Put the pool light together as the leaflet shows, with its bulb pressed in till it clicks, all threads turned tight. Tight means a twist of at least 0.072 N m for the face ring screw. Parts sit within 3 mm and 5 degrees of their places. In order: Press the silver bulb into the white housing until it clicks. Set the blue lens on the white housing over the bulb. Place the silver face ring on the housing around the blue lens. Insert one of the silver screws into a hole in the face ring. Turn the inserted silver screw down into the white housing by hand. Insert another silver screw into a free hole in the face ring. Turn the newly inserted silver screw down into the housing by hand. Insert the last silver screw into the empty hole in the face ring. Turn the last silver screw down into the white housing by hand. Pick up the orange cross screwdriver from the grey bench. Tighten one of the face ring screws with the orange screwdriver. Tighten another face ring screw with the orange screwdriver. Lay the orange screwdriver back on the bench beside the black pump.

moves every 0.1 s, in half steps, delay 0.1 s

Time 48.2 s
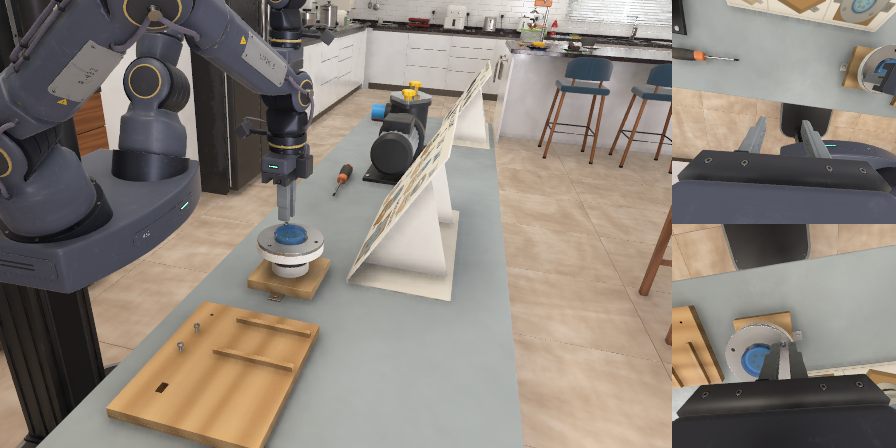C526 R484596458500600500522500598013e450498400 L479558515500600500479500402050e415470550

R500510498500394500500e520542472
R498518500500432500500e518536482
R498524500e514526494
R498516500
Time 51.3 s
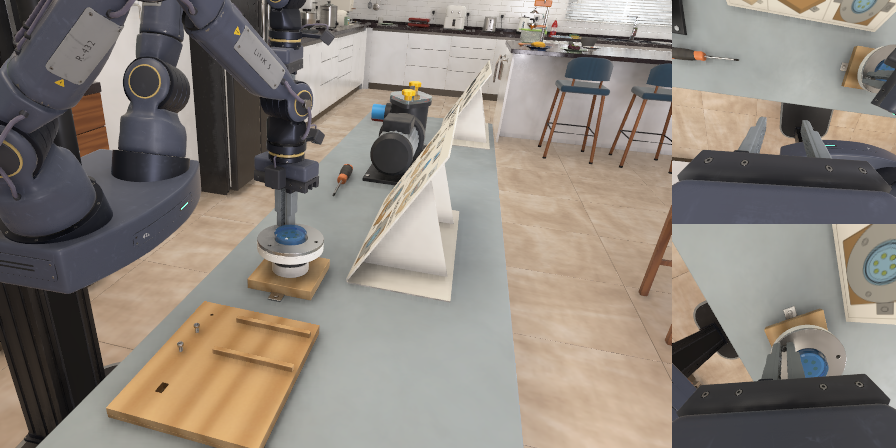C526 R484599458500600500581500441008e446489413 L479558515500600500479500402050e415470550

R500498502500616498500
R500498502500618498500
R500498502500616498500e488488532
R500498502500616498500
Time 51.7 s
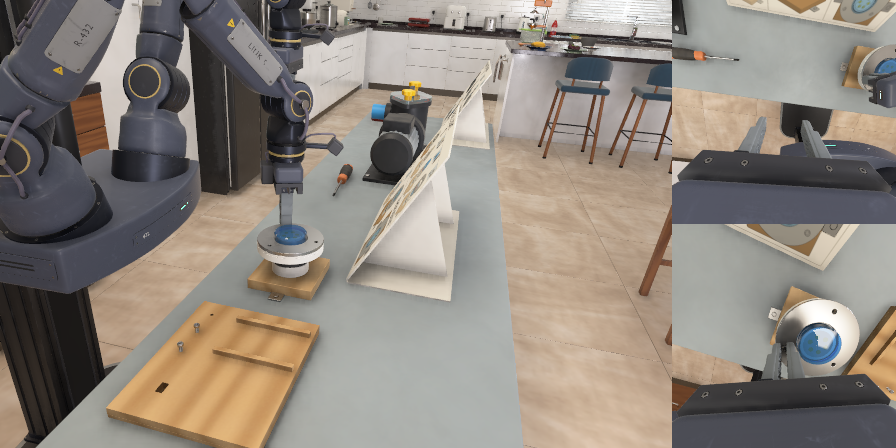C526 R484599458499600499508500400008e443486422 L479558515500600500479500402050e415470550

R500498502500616498500
R500498500500616498500
R500498500500616498500
R500498500500616500500
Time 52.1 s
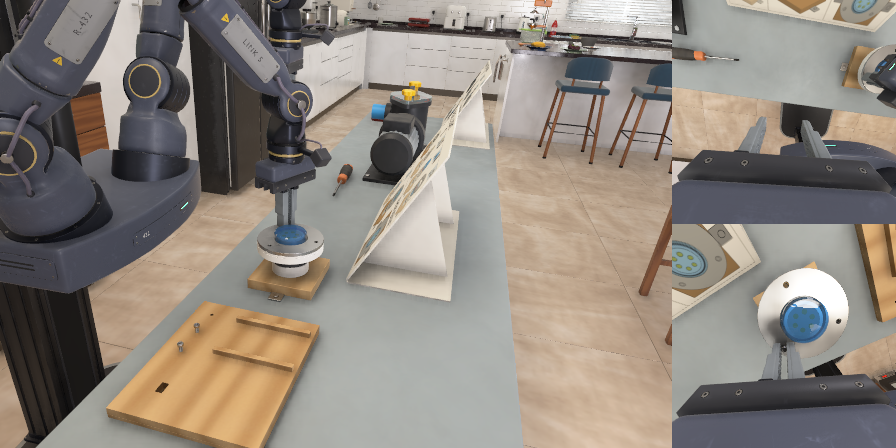C526 R484599458500600500429499430008e440483430 L479558515500600500479500402050e415470550

R500498500500614500500
R498498500500616498500
R498498500500614498500
R498498500500614500500
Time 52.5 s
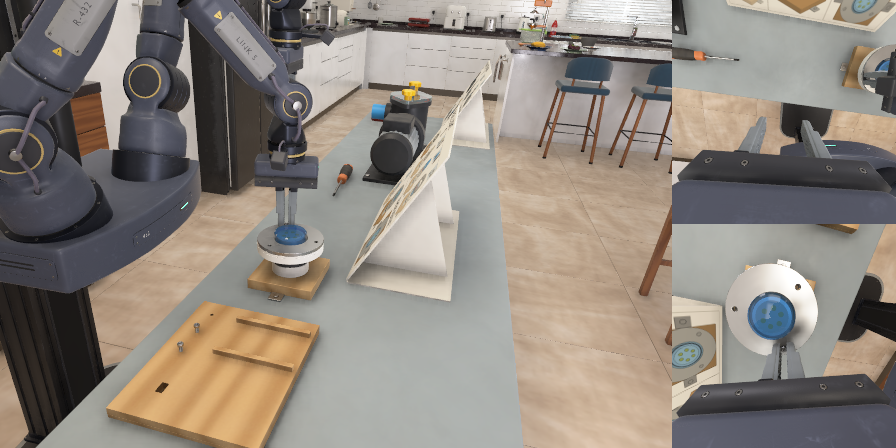C526 R484600459499600500400499509008e436482439 L479558515500600500479500402050e415470550

R498498500500618500500
R496498500498616500500
R496498500498606500500e472516576
R496496500500568500500
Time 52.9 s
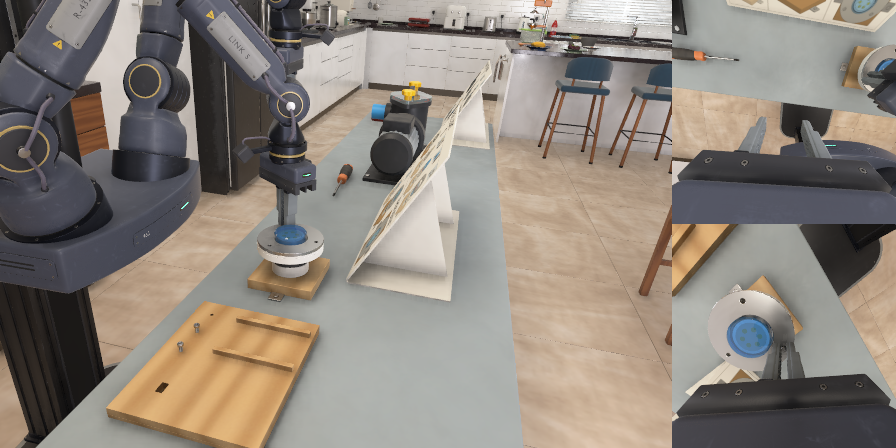C526 R485600458500600500442500582008e432483450 L479558515500600500479500402050e415470550

Re490508530
R496496500500502500500 L498498498
hold
R496496500500498500510
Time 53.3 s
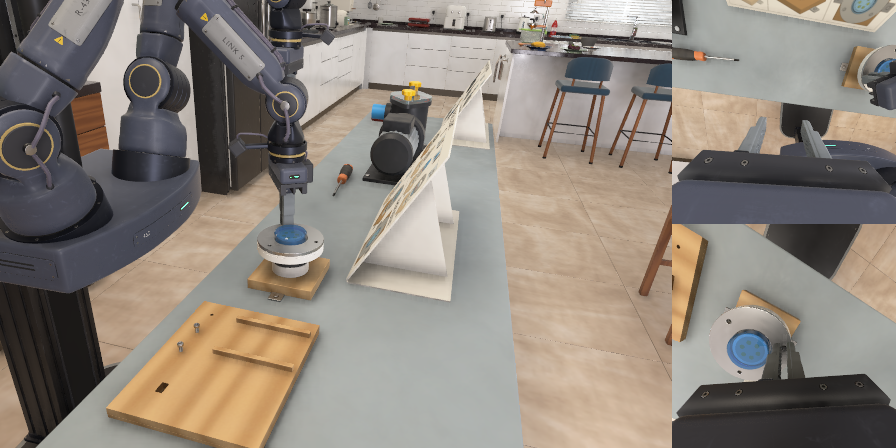C526 R485600458500600500470500595008e429485458 L479558515500600500478500402050e415470550

R496496500500498500505
hold
hold
R498500498
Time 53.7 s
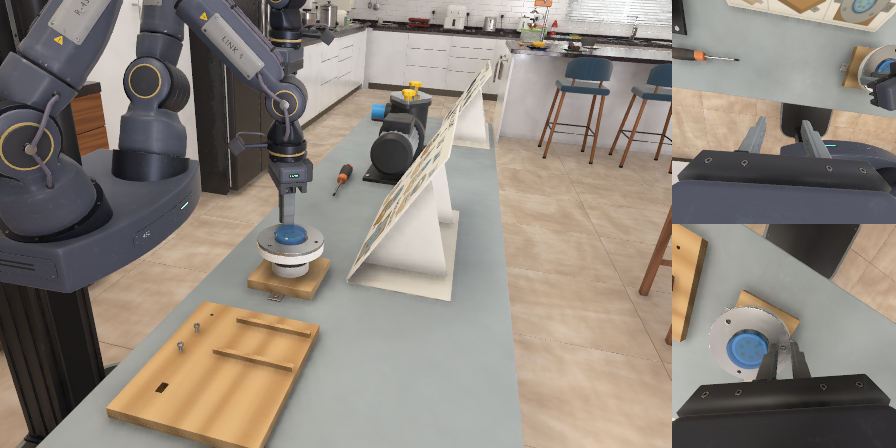C526 R484599459500600500470500595018e429485458 L479558515500600500479500402050e415470550

hold
R498498498
R498486498e492498506
R498476498500492500500e484496508
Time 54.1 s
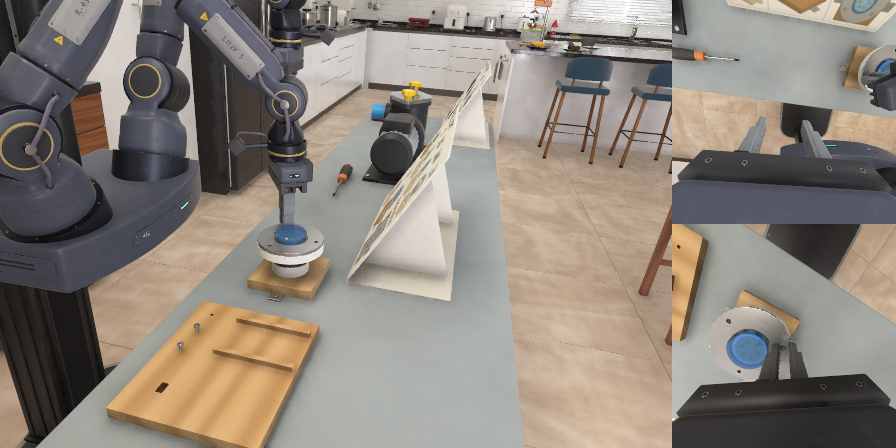C526 R485599459500600500469500595013e429485458 L479558515500600500479500402050e415470550

R496478500500452500500e492490488
R496486498500408500500
R500492498500390500500
R498496498500384500500
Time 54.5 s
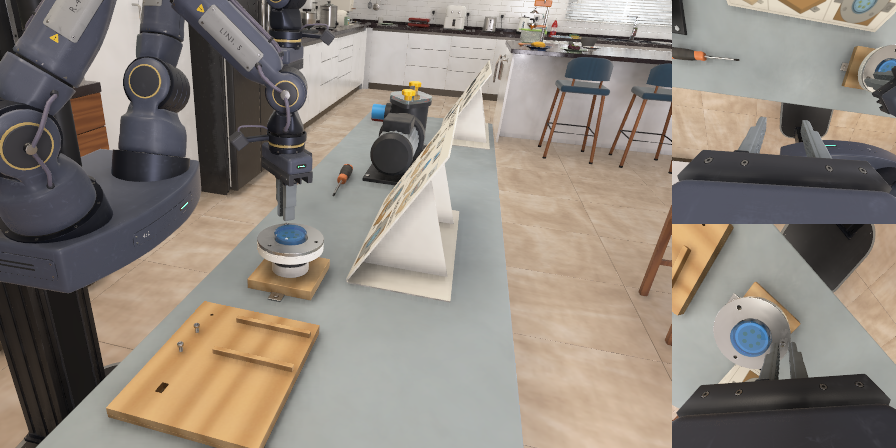C526 R484595459500600500448500585013e427483456 L479558515500600500479500402050e415470550

R498498500500384500500
R498500498500384500500
R498500498500384500500
R498498498502386500500
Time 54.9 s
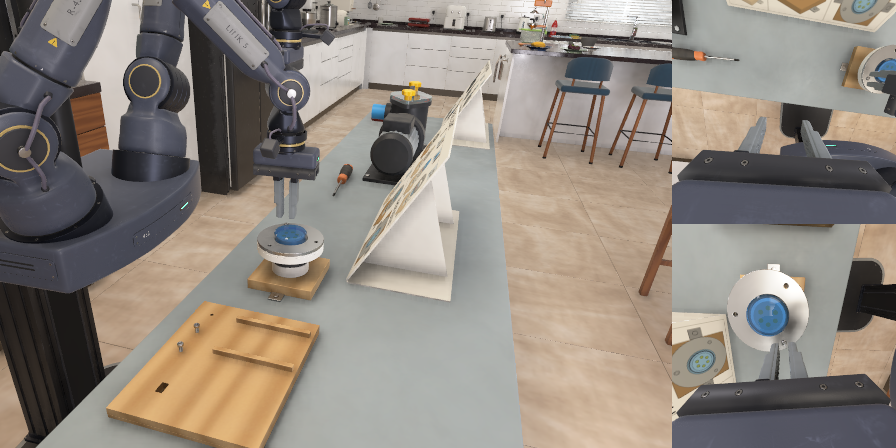C526 R484595459500600500400500504013e431481445 L479558515500600500479500402050e415470550

R498498500500382500500
R498498500500384500500
R498498500500386500500
R498498498500388500500
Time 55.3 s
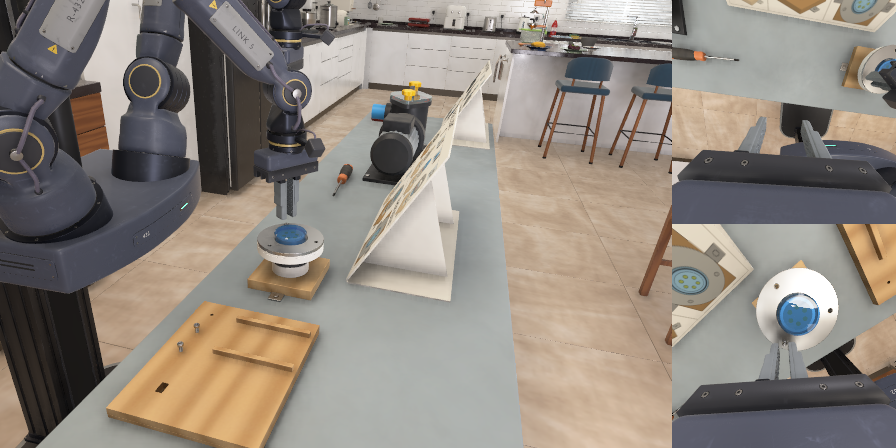C526 R485595459500600500433500426013e435481435 L479558515500600500479500402050e415470550

R496500498500386500500
R496500498500384500500
R498500498500382500500
R498498500500386500500
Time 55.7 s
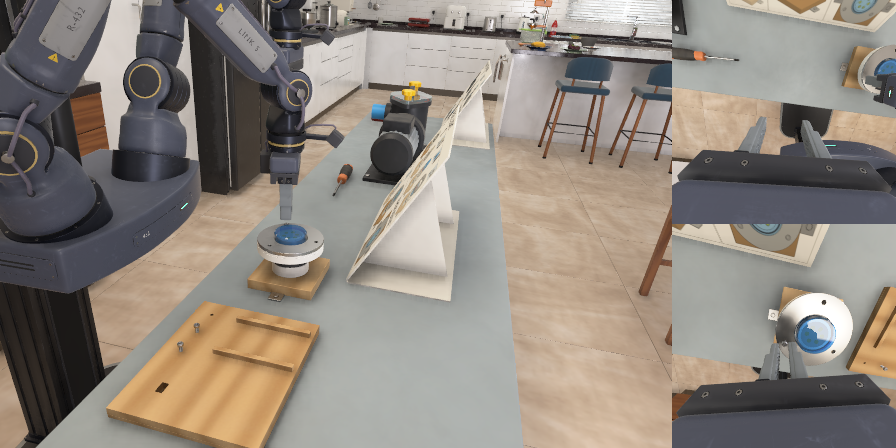C526 R484595458500600500512500401013e438482426 L479558515500600500479500402050e415470550

R498498500500386500500
R498498500500386500500
R498500498500386500500
R498500498500384500500
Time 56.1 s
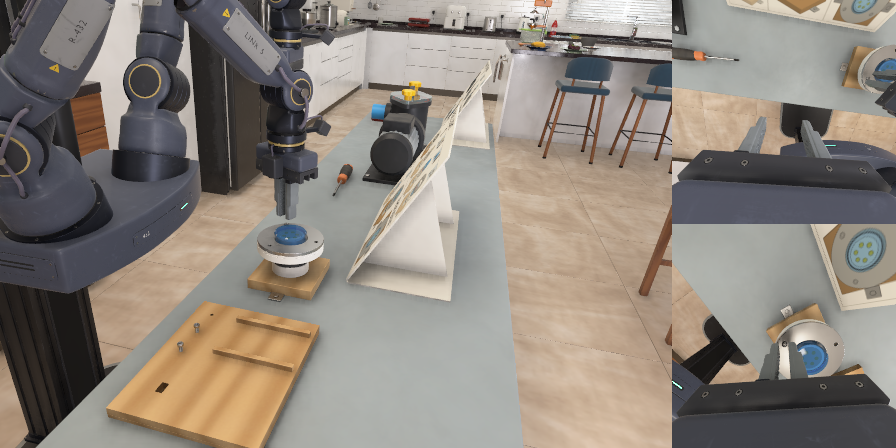C526 R484595459500600500577500436013e441485418 L479558515500600500479500402050e415470550

R498500500500382500500
R498498500500386500500
R498498500500386500500
R498500498500386500500
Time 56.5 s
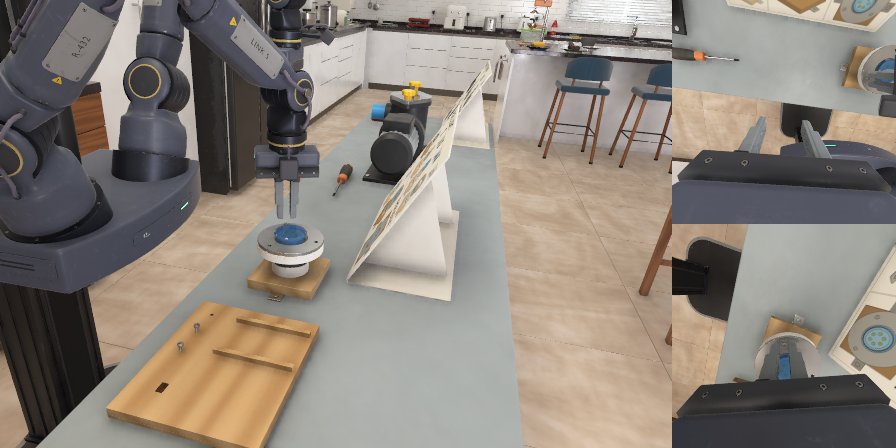C526 R484595459500600500596500528013e445489410 L479558515500600500479500402050e415470550

R498500498500386500500
R498498500500386500500
R498498500500384500500
R498500500500384500500
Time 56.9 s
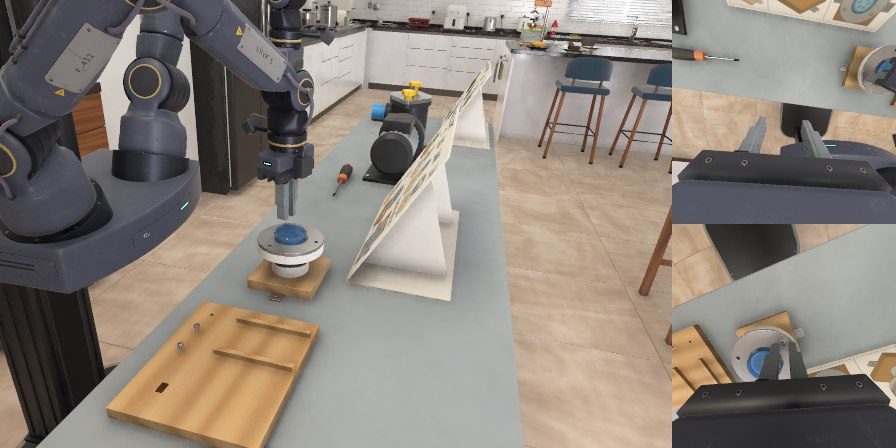C526 R484595458500600500541500591013e448494404 L479558515500600500479500402050e415470550

R498504500502384500500
R498508500502392500500e520540466
R498518498500434500500e520536478
R498526498500474500487
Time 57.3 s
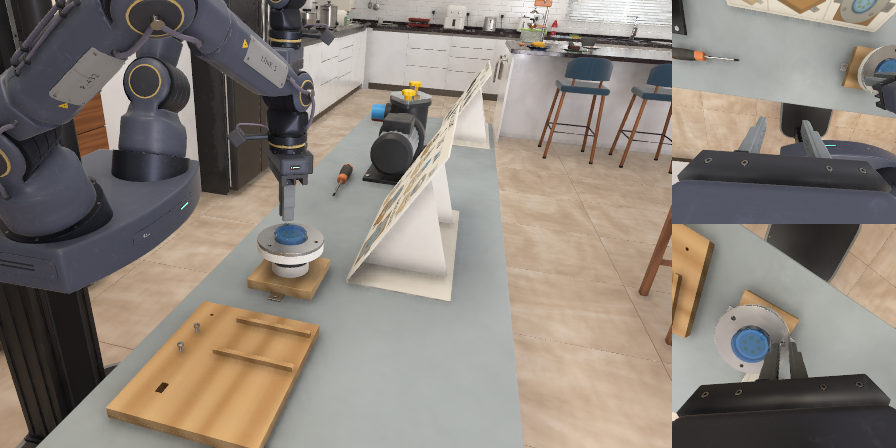C526 R485596459500600500460500592013e452500398 L479558515500600500479500402050e415470550

R496518500
hold
hold
hold
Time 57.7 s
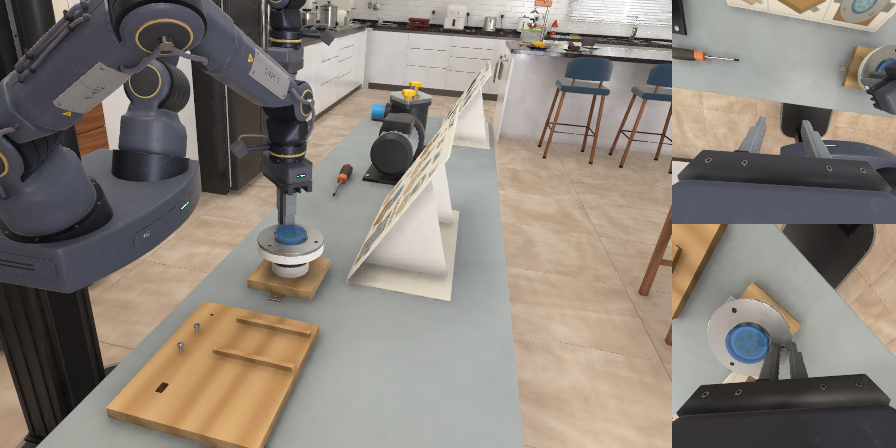C526 R484600458500600500450500586009e454504397 L479558515500600500479500402050e415470550

hold
R498498502500508500500
R498498502500548500500
R498498502500592500500
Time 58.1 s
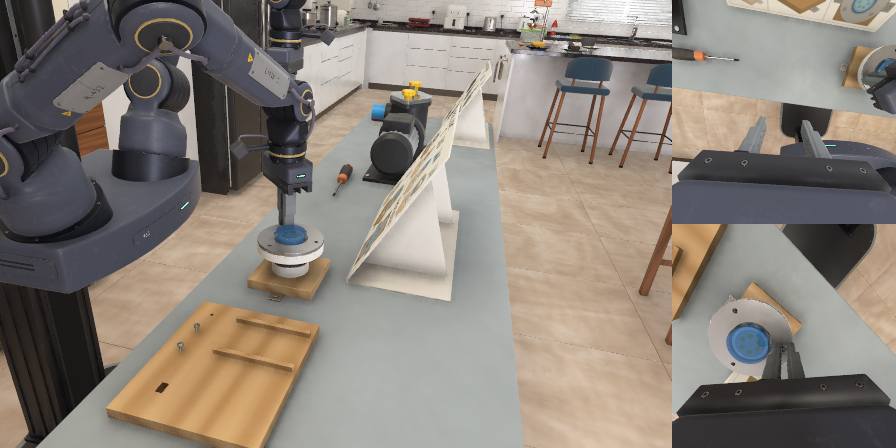C526 R484600458500600500451500587008e454503397 L479558515500600500479500402050e415470550

R498498502500612498500
R498498502500616498500
R498498502500618500500
R498498502500616500500
